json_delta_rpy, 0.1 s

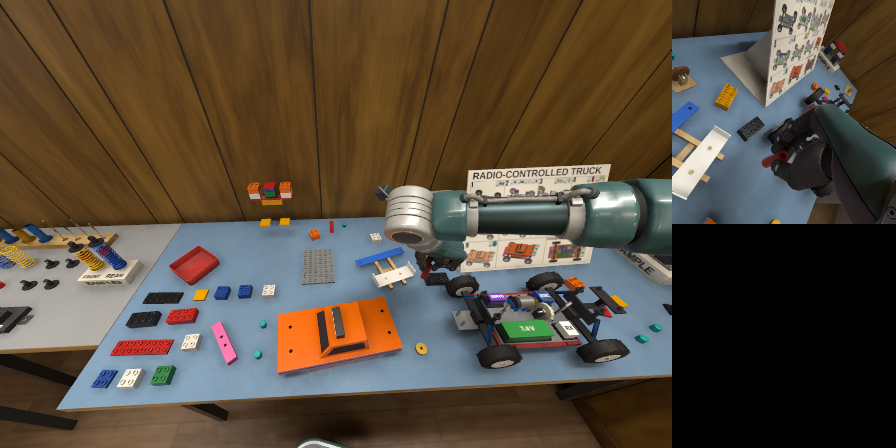R 484 -123 980, 2 -3 -100, 55 -83 3, 5, tips 15 36 124, 24 55 125, 6 58 125, -10 42 56, -22 41 51. Base. Camera 135 15 1391, 72 16 -67, 21 -98 0

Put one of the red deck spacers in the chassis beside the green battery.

{"arm": {"position": {"x": -3.6, "y": -20.1, "z": 7.7}, "rotation": {"roll": 0.2, "pitch": 0.0, "yaw": -0.4}, "grip": 0.00}}
